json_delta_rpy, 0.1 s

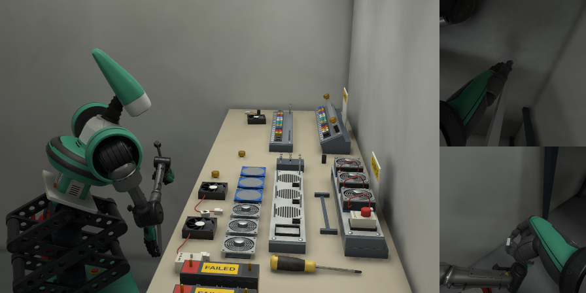R 415 292 592, -40 67 -62, 91 31 -26, 5, tips 17 33 124, 18 61 125, 7 45 63, -10 43 56, -22 42 51. L 433 337 275, 81 37 -45, 41 20 89, 29, tips 55 -104 74, 27 -143 97, 5 -153 102, -17 -144 97, -40 -123 85. Base. Camera -161 -2006 1509, 34 89 -31, 93 -36 -1

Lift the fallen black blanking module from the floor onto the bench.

{"right": {"position": {"x": 0.5, "y": -0.8, "z": 1.5}, "grip": 0.00}, "left": {"position": {"x": 0.1, "y": 0.6, "z": 1.6}, "grip": 0.30}}
